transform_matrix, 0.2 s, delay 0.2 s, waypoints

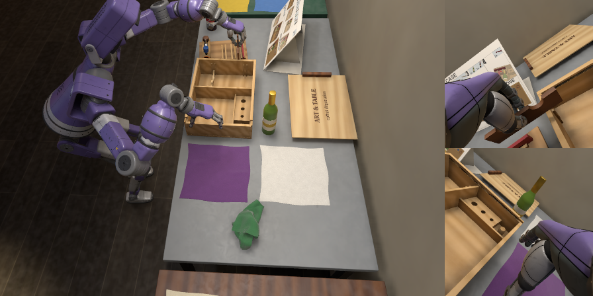R 515 -290 152, 0 0 -100, 100 0 0, 96, tips 15 -12 123, 21 106 124, 4 106 125, -13 107 122. L 708 162 171, 12 -1 -99, -98 13 -12, 3, tips 15 -37 124, 23 -55 125, 6 -55 125, -10 -43 55. Base. Camera 541 -1133 1202, 2 56 -83, 99 -10 -4
right matrix: 0.000 1.000 0.003 0.515 1.000 0.000 -0.001 -0.290 -0.001 0.003 -1.000 0.152; gripper: 0.096; thumb: 0.015 -0.012 0.123; index: 0.021 0.106 0.124; middle: 0.004 0.106 0.125; ring: -0.013 0.107 0.122
left matrix: -0.134 -0.984 0.119 0.708 -0.991 0.133 -0.014 0.162 -0.002 -0.120 -0.993 0.171; gripper: 0.003; thumb: 0.015 -0.037 0.124; index: 0.023 -0.055 0.125; middle: 0.006 -0.055 0.125; ring: -0.010 -0.043 0.055
base: 0.000 0.000 0.000

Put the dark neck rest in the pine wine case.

right matrix: 0.000 1.000 0.002 0.514 1.000 0.000 -0.001 -0.290 -0.001 0.002 -1.000 0.151
left matrix: -0.151 -0.981 0.119 0.713 -0.989 0.150 -0.016 0.103 -0.002 -0.120 -0.993 0.171; gripper: 0.000; thumb: 0.017 -0.058 0.116; index: 0.022 -0.046 0.122; middle: 0.005 -0.046 0.121
